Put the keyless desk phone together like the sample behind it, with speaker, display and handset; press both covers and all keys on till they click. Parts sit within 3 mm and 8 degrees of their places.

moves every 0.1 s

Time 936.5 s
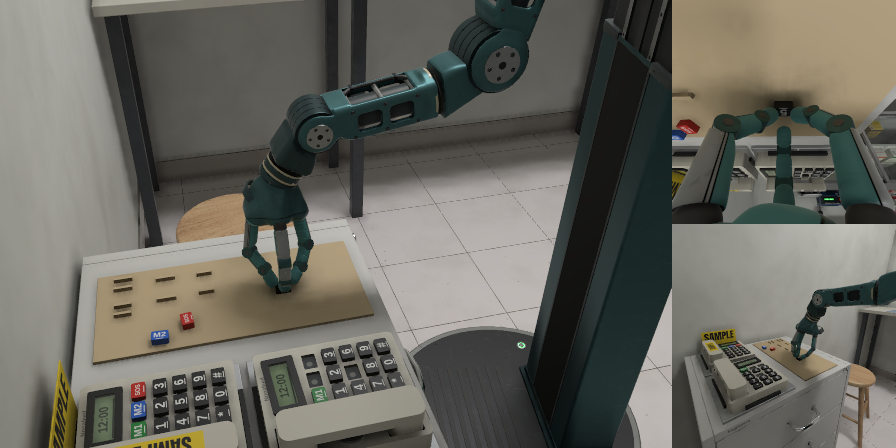C536 R478664446507594466595483473016t500484652i515509652m486508652e551588477

Rt500503499m504498498
hold
hold
hold
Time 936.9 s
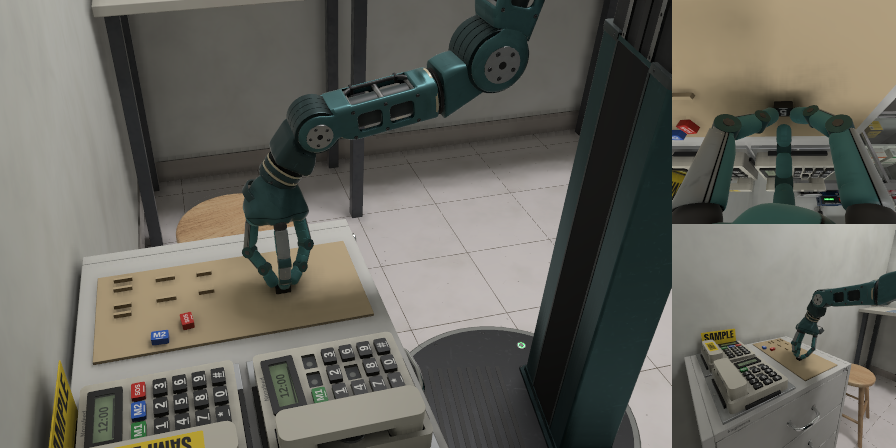C536 R478664446507594466595483473013t500484652i515509652m490506650e551588477

hold
hold
R500501499
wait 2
R500493499
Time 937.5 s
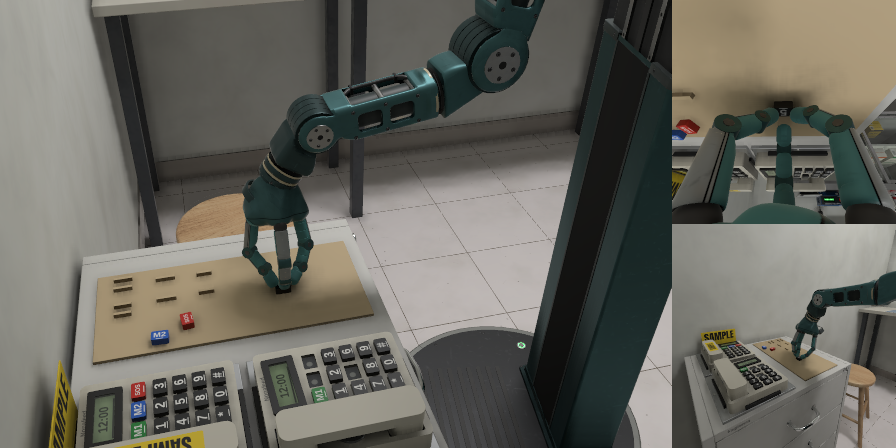C536 R478664446507594466595483473013t500484652i515509652m490506650e551588477

R501484498500501500500
R504473491502507500500
R510467483504515499500
R515473475505523498500
